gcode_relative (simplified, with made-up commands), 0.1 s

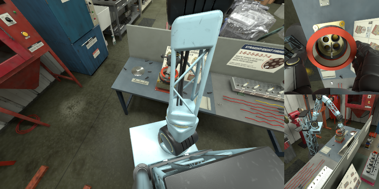R 564 -180 1023, 1 -1 -100, 76 -65 1, 148, tips 0 -86 176, 30 77 178, 0 85 179, -30 79 178. Base. Camera 9 188 1615, 54 -12 -83, -22 -98 0

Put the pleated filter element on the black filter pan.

G91 G1 X-0.7 Y-0.3 Z-2.6 A0.0 B0.0 C0.0 S133.5
